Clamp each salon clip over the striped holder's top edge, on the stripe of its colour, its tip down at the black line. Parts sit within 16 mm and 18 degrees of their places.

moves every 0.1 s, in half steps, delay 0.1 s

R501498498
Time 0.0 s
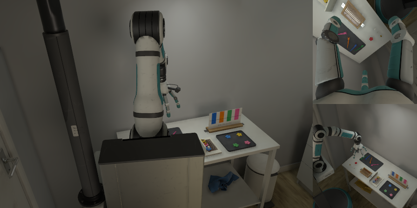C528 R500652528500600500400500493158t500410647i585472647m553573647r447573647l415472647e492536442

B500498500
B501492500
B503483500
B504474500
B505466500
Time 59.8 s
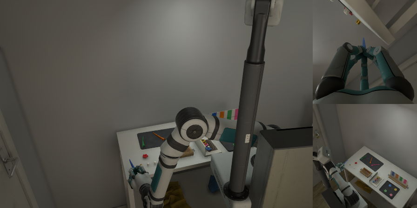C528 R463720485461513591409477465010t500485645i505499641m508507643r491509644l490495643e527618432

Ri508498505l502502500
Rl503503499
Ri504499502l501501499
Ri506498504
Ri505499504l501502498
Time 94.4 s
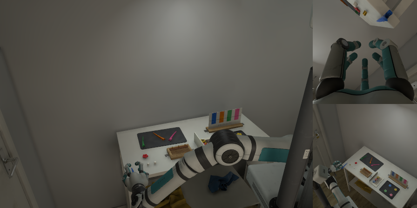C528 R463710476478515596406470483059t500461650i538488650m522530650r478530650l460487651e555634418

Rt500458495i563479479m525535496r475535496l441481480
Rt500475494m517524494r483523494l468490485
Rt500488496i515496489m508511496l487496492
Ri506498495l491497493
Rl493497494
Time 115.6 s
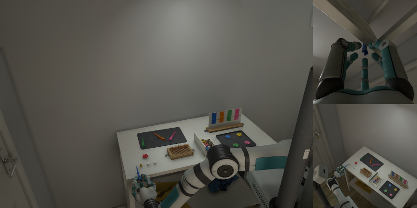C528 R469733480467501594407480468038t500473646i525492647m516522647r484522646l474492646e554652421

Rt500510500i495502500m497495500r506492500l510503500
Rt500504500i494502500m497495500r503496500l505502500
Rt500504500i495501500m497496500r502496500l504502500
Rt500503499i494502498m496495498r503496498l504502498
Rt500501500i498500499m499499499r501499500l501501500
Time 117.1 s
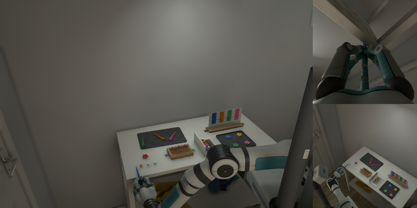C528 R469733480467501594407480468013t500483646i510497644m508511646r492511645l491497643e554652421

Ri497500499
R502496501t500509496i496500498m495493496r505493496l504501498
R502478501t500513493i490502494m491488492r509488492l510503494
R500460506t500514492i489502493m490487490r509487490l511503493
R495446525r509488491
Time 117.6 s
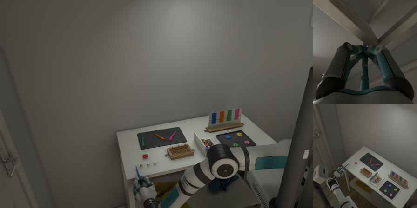C528 R469730480467501594407480468012t500484646i509497643m508510645r492510645l492497643e554648421

R492444543
R493452546
R493464536
R496480520
Rm492488491r508488491
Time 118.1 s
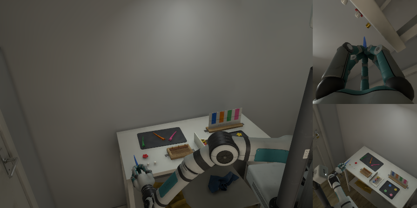C528 R467718490467501595407480468012t500484646i509497643m508510645r493510645l492497643e555640426

R502498501
hold
Rt500516490i487503492m490486489r509486489l513504491
Rt500518489i485503490m489484488r511484488l515504489
Rm489484487r511484487
Rt500516490i487502492m491486490r509486490l513503491
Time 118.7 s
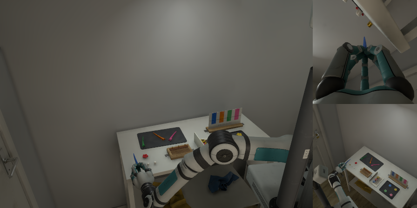C528 R467718491467501594407480468011t500484646i509497643m508510645r493510645l492497643e555641427

Rt500513492i491501495m493489493r506489493l509502494
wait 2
Rt500515491i489501493m491487491r508487491l512503492
Ri488501493
Rm491487490r508487490
Rt500516490
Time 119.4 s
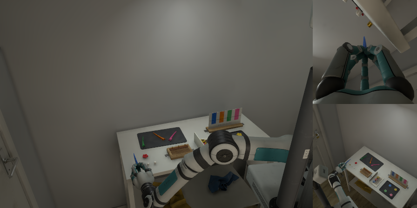C528 R467718491467501594407480468012t500484646i509497643m508510645r492510645l492497643e555641426

hold
hold
Rt500517489i486502491m490485489r509485489l515503490
Rt500518489
Rl515503489
Ri485502491
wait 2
Rt500520487i483502489m489483487r510483487l517504487
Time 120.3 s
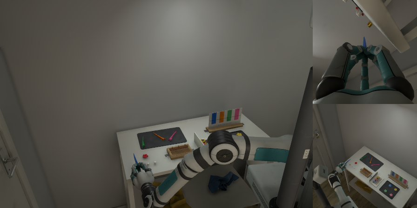C528 R467718491467501594407480468011t500484646i509497643m508510645r492510645l492497643e555641426

Rl518504487
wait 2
Ri503499500l493498502
Ri506498500l491497502
hold
Rt500521486i507498501r511483487l494498502
Ri501500500l501501500
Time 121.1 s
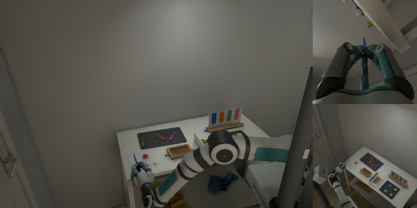C528 R467718491467501594407480468011t500484646i514495643m507510645r492509644l484495644e555641426

Ri497501500l504501499
hold
hold
hold
R515492507497500500500
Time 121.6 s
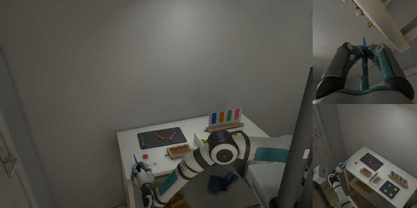C528 R467718491467501594407480468011t500484646i512496644m507510645r493509644l487495644e555641426

R530488514493498499500
R548480527490498499500
R564474538484498500500
R579470546479500503500
R590468552478502508500
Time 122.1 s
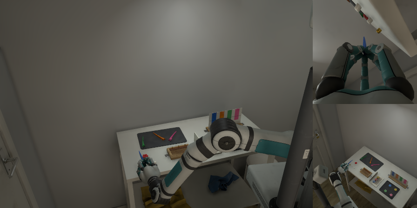C528 R478714498465511593408477468011t500484646i512496644m507510645r493509644l487495644e560621432

R596466557475504511500
R602464559474506512500
R603462561473510517500
R605462562473512519500
R603462561474514522500
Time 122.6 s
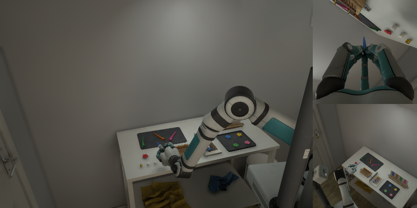C528 R505705514468529590411459481011t500484646i512496644m507510645r493509644l487495644e576596443

R603462561475516523500
R603462561478520526500
R603464561478522526500
R603464561478522529500
R603462561480524530500
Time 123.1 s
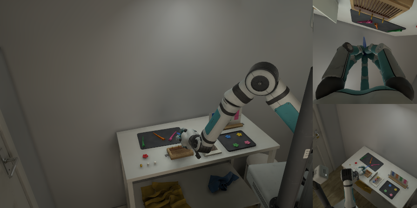C528 R534696531474542587423437507011t500484646i512496644m507510645r493509644l487495644e597580450

R603462558483526530500
R603462558483526530500
R603464561486528530500
R603464561487528531500
R603464558487528531500
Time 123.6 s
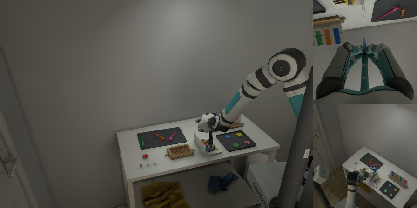C528 R562687548481550585449421535011t500484646i512496644m507510645r493509644l487495644e616571451

R603462558490530531500
R599466560491530529500
R590474557492526528500
R557494550493518520500
R522514539493510512500
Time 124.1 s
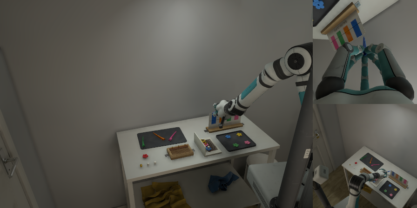C528 R588679564488554583484416552011t500484646i512496644m507510645r493509644l487495644e626569453

R503514521496506505500
R502504504
hold
hold
hold
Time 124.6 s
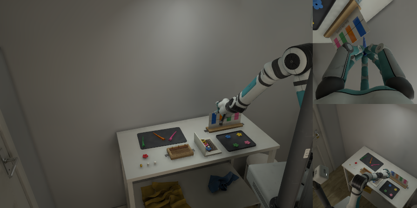C528 R589681568489556582489417555011t500484646i512496644m507510645r493509644l487495644e626570456

hold
hold
R500498497
hold
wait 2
R503502500
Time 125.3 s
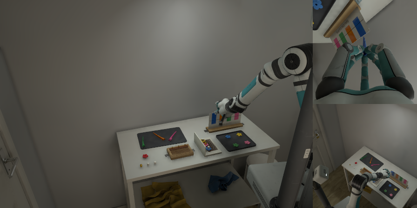C528 R589681568489556582488417555011t500484646i512496644m507510645r493509644l487495644e625570456

R503506503
R502506504
R500504503
hold
hold
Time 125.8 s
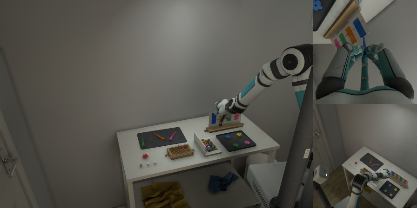C528 R589683570489556582488417555011t500484646i512496644m507510645r493509644l487495644e625571457

hold
hold
R503498500
R502500501
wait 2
R501498498
hold
